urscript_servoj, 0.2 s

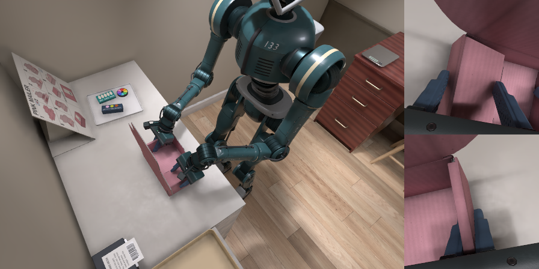R joints 14 4 -27 90 -5 -76 30, 508 -115 22, 48 -4 -88, -5 -100 1, 9. L joints 18 6 -20 94 19 -81 23, 515 90 73, 39 -28 -88, -6 -96 28, 62. Torso joints 468. Base. Camera 737 460 977, -39 -44 -81, -79 61 5
servoj([0.2440, 0.0696, -0.4684, 1.5733, -0.0884, -1.3321, 0.5314]) # right
rq_move(234) # right
servoj([0.3151, 0.0981, -0.3525, 1.6430, 0.3272, -1.4133, 0.3935]) # left
rq_move(111) # left
set_torso([0.468])
set_base([0.000, 0.000, 0.0000])

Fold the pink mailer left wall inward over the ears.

servoj([0.2357, 0.0687, -0.4770, 1.5563, -0.1166, -1.3016, 0.5503]) # right
rq_move(239) # right
servoj([0.3539, 0.0814, -0.4622, 1.5958, 0.1450, -1.4630, 0.4399]) # left
rq_move(122) # left
set_base([0.000, 0.000, 0.0002])
